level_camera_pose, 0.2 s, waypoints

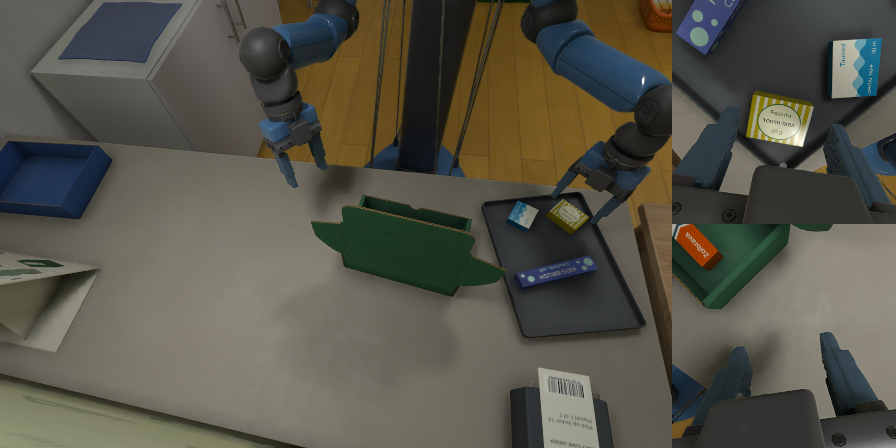R -110 548 428, 15 93 -32, -78 -9 -61, 60. L 433 646 383, -13 98 -11, -65 0 76, 75. Base. Camera 719, -8 87 49, 100 9 0
R472637357515593468422491439060 L608662346487598489435500576075 B500500500

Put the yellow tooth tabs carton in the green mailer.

L608666346486598489438500578075
